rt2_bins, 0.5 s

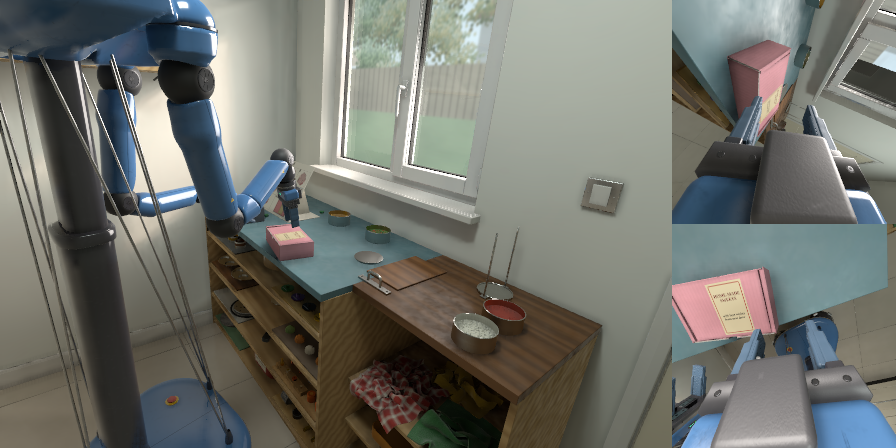R 485 -86 992, 18 -3 -98, -35 -94 -4, 60. L 497 162 953, 74 -56 -36, 35 -13 93, 60. Base. Camera -300 -1030 1416, 69 64 -33, 69 -72 5

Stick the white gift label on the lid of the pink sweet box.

0 128 127 128 129 127 128 92 128 128 128 128 128 128 93 128 128 128
